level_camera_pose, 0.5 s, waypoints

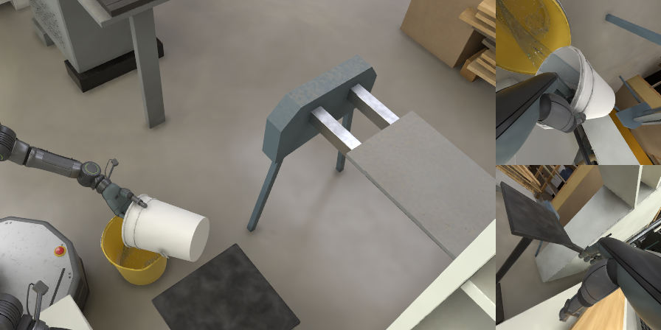R -210 1062 225, 31 93 -22, 93 -34 -14, 114, tips 18 -13 147, 25 124 148, 5 125 149, -15 125 145, -33 123 122. L -280 1615 919, 81 -31 -49, -26 -95 16, 0, tips 18 -46 147, 26 -62 149, 6 -62 149, -15 -61 144, -33 -72 129. Camera 2131, 5 82 57, 100 -6 0
R447766306531593478593466486114t500500500i500500500m500500500r500500500l500500500 L430904480581469451474405516000t500500500i500500500m500500500r500500500l500500500

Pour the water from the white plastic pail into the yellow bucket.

L423903483575453454459412524000t499473488i497520490m500511494r501503499l500501500
